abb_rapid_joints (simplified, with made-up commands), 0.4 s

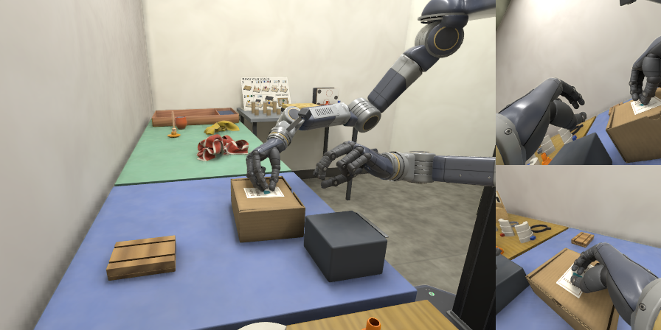R joints 20 42 -45 55 73 -40 -10, 654 -27 91, 4 64 -77, 95 21 22, 7, tips 15 36 124, 24 58 125, 7 58 125, -10 40 66, -21 39 59. L joints 45 31 -107 88 -73 -68 106, 564 91 148, 87 10 -48, -48 -8 -87, 13, tips 15 -33 125, 23 -61 126, 6 -61 125, -9 -40 66, -22 -40 59. Torso joints 580. Base. Camera 832 635 374, -18 -93 -32, -98 19 -1
T_ROB_R: MoveAbsJ [19.6,42.2,-45.0,55.2,73.3,-39.5,-10.0], v10, fine, tool0;
T_ROB_R: g_MoveTo 7.1;
T_ROB_R: Set_thumb [15.4,35.9,124.4];
T_ROB_R: Set_index [23.7,58.0,125.1];
T_ROB_R: Set_middle [6.6,58.0,124.9];
T_ROB_R: Set_ring [-10.1,39.9,66.1];
T_ROB_R: Set_little [-21.0,39.0,59.4];
T_ROB_L: MoveAbsJ [45.2,30.5,-106.5,88.1,-73.5,-67.8,105.8], v10, fine, tool0;
T_ROB_L: g_MoveTo 13.0;
T_ROB_L: Set_thumb [14.9,-32.6,124.6];
T_ROB_L: Set_index [23.1,-60.7,125.5];
T_ROB_L: Set_middle [5.8,-60.6,125.1];
T_ROB_L: Set_ring [-9.5,-39.9,65.6];
T_ROB_L: Set_little [-21.5,-39.5,59.0];
Set_torso [579.7];
Set_base [0.0,0.0,0.0];

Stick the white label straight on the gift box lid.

T_ROB_R: MoveAbsJ [21.3,41.0,-45.9,59.5,70.0,-40.9,-6.1], v50, fine, tool0;
T_ROB_R: g_MoveTo 7.3;
T_ROB_R: Set_thumb [14.9,35.5,124.1];
T_ROB_R: Set_middle [6.4,58.2,125.2];
T_ROB_R: Set_little [-20.6,39.0,59.5];
T_ROB_L: MoveAbsJ [45.3,30.6,-106.6,88.2,-73.4,-67.9,105.7], v10, fine, tool0;
T_ROB_L: g_MoveTo 13.2;
T_ROB_L: Set_thumb [14.9,-32.0,124.6];
T_ROB_L: Set_index [23.1,-60.8,125.5];
T_ROB_L: Set_middle [5.7,-60.6,125.0];
T_ROB_L: Set_ring [-9.5,-39.8,65.6];
T_ROB_L: Set_little [-21.3,-39.5,58.6];
Set_base [0.0,-0.1,0.0];
